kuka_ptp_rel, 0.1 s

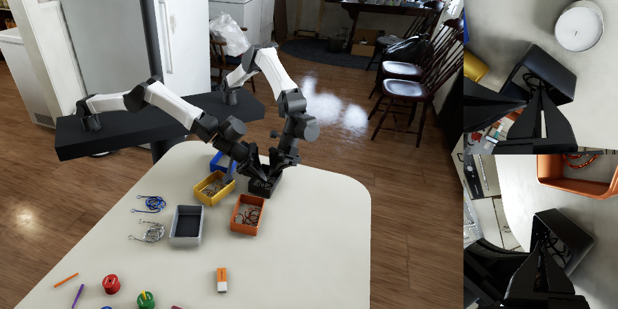R joints 42 73 40 12 74 -90, 596 187 48, 40 72 -56, -43 -39 -81, 2. L joints 0 52 64 45 64 -6, 569 233 37, 30 -43 -85, 23 90 -38, 2. Camera 1220 -210 679, -74 33 -59, 40 92 2

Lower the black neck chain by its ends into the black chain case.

R: PTP_REL {A1 0.00, A2 0.06, A3 -0.03, A4 0.01, A5 0.00, A6 0.00}
R: GRIP(0.0)
L: PTP_REL {A1 0.04, A2 0.02, A3 0.00, A4 -0.27, A5 0.21, A6 0.14}
L: GRIP(0.0)
